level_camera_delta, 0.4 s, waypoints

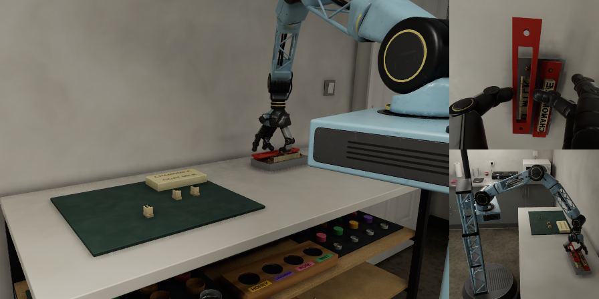R 219 321 1456, 1 100 0, -61 1 79, 33, tips 0 -31 158, 30 100 174, 0 26 160, -30 100 174. Base. Camera 395, 0 21 98, 100 -2 0

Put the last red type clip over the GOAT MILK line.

R544501546501500500486t500503499i500500500m500495498r500500500 B500500499
